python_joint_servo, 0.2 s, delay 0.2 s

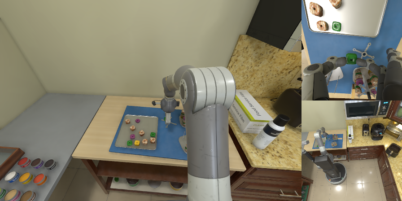R joints -6 26 -5 98 -14 64 -12, 616 23 120, 1 0 -100, 100 -9 1, 25, tips 0 -26 158, 30 106 171, 0 22 161, -30 100 173. Torso joints 732. Base. Head -2 39. Camera 26 153 753, 78 -3 -63, -4 -100 0
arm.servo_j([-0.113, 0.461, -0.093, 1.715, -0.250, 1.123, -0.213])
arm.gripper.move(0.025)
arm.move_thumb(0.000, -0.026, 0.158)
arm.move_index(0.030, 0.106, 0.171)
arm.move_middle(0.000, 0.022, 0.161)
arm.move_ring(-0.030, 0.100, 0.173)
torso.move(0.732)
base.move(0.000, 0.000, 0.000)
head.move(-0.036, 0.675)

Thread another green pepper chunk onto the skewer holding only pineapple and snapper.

arm.servo_j([-0.036, 0.298, -0.150, 1.851, -0.270, 1.169, -0.252])
arm.gripper.move(0.010)
arm.move_thumb(0.000, -0.023, 0.157)
arm.move_index(0.030, 0.101, 0.173)
arm.move_middle(0.000, 0.017, 0.158)
arm.move_ring(-0.030, 0.101, 0.173)
